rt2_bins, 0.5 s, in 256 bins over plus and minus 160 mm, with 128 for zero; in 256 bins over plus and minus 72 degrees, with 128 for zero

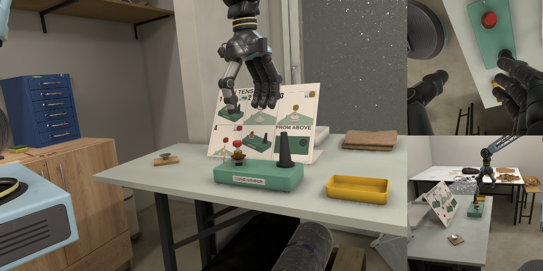R 648 -100 249, 0 0 -100, 99 -15 0, 82, tips 0 -60 176, 30 46 178, 0 46 178, -30 46 178. Camera 43 -577 321, 66 73 -19, 72 -68 -10

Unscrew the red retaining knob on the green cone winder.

0 136 146 118 128 128 54 169 128 141 128 128 123 128 128 123 128 128 123 128
